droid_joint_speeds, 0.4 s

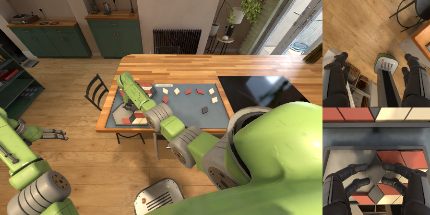R joints -13 38 29 28 140 117 -93, 646 -66 35, -1 0 -100, -40 -92 1, 28, tips 18 -24 130, 18 21 131, -18 19 131, -18 -22 131. L joints 23 0 81 35 68 -157 151, 508 382 153, 0 0 -100, 29 -96 0, 126, tips 18 74 147, 18 -74 147, -18 -74 147, -18 74 147. Torso joints 805. Base. Head -25 53. Camera 103 -30 714, 55 -25 -80, -42 -91 0

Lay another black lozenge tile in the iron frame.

[0.01, -0.02, 0.00, 0.01, 0.01, -0.01, 0.00, 0.89, 0.000, 0.000, 0.000, 0.000, 0.000, 0.000, 0.000, 0.000, 0.000, 0.000, 0.000, 0.000, 0.00, 0.00, 0.00, 0.00, 0.00, 0.00, 0.00, 0.00, 0.000, 0.000, 0.000, 0.000, 0.000, 0.000, 0.000, 0.000, 0.000, 0.000, 0.000, 0.000, 0.000, 0.000, 0.000, 0.000, 0.00, 0.00]
